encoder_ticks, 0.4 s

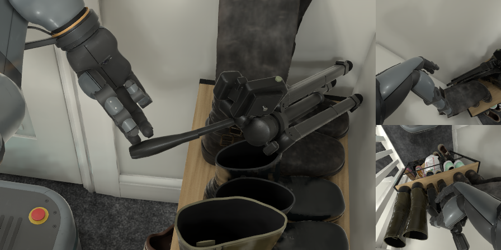R joints 68 36 -102 123 28 -98 -10, 447 -70 299, 68 -66 -31, 7 48 -87, 40, tips 17 18 124, 26 75 124, 6 75 124, -13 40 67. L joints 34 13 -2 119 10 -115 17, 565 222 516, 0 0 -100, -100 0 0, 96, tips 17 13 122, 29 -106 124, 6 -107 125, -18 -107 121. Torso joints 712. Camera 567 -536 944, -6 60 -80, 99 14 3
2820,2457,890,3451,2362,939,1940,40,17,18,124,26,75,124,6,75,124,-13,40,67,2436,2198,2024,3407,2167,744,2239,96,17,13,122,29,-106,124,6,-107,125,-18,-107,121,712

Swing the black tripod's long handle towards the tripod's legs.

2817,2490,882,3438,2346,980,1922,30,17,26,123,26,71,124,6,71,124,-13,40,66,2436,2198,2024,3407,2167,744,2239,96,17,13,122,29,-106,124,6,-107,125,-18,-107,121,712
